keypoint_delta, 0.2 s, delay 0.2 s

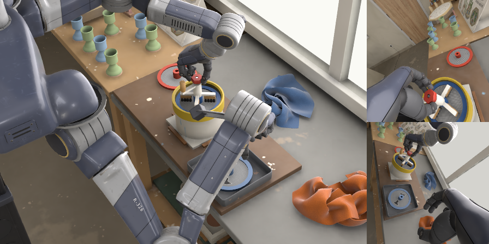R 83 953 900, 0 100 0, 22 0 98, 39, tips 15 20 124, 24 74 125, 7 74 125, -10 40 66, -21 39 60. L -25 1049 1257, 0 100 1, 83 0 -56, 25, tips 15 -26 125, 24 -66 126, 6 -67 126, -10 -40 66, -21 -39 60. Base. Camera 1253, -4 70 72, 100 6 0

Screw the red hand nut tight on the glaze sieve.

R500500499502501505500500496t500501500i500499500m500500500r500501500l500500500 L500500499475501502528501499t503472490i498514496m499516493r500500497l501500497 B500500500
